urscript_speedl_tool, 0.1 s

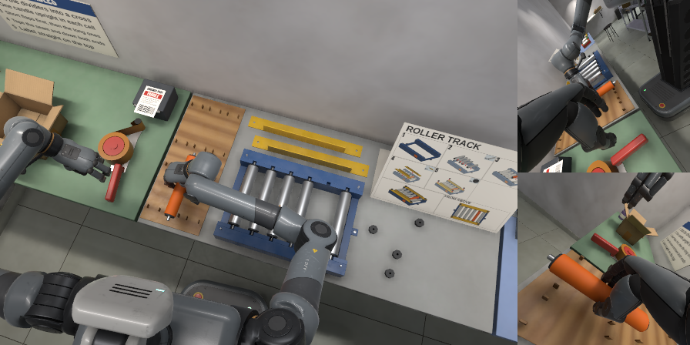R -256 1138 399, -1 100 0, -96 -1 29, 30, tips 16 23 123, 26 70 125, 6 70 125, -13 40 60. L -488 1012 391, 0 100 1, -98 0 21, 43, tips 17 -17 124, 26 -76 125, 6 -76 125, -13 -40 66. Base. Camera 1221, -1 93 36, 100 1 0

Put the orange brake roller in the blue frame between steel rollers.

speedl(in_tool([-0.048, -0.199, -0.043, 0.00, 0.00, 0.00]), a=5) # right
rq_move(215) # right
set_thumb([0.003, -0.031, 0.011]) # right
set_index([0.000, 0.010, 0.010]) # right
set_middle([0.000, 0.010, 0.011]) # right
set_ring([0.000, 0.000, 0.000]) # right
speedl(in_tool([0.000, 0.000, 0.000, 0.00, 0.00, 0.00]), a=5) # left
rq_move(141) # left
set_thumb([0.000, 0.000, 0.000]) # left
set_index([0.000, 0.000, 0.000]) # left
set_middle([0.000, 0.000, 0.000]) # left
set_ring([0.000, 0.000, 0.000]) # left
set_base([0.000, 0.000, 0.00])
